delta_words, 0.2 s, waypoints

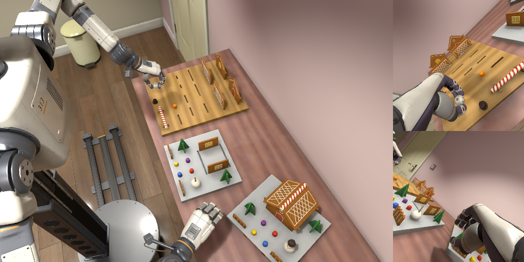R -33 959 361, 38 74 56, 43 -67 61, 30, tips 15 24 124, 21 69 126, 4 69 125, -12 70 122, -27 72 109. L -253 977 971, 0 100 0, -98 0 -19, 19, tips 15 -28 124, 24 -60 126, 6 -64 125, -10 -42 59, -22 -40 54. Base. Camera 1070, -6 81 59, 100 7 0

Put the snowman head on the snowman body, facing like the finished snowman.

R right 0 open 1t500499500i500499500r500501500l500500500 L right 13 up 29 near 38 cw 3 close 15t501493499i499505498m500502500r500500500l501499499 B500500500
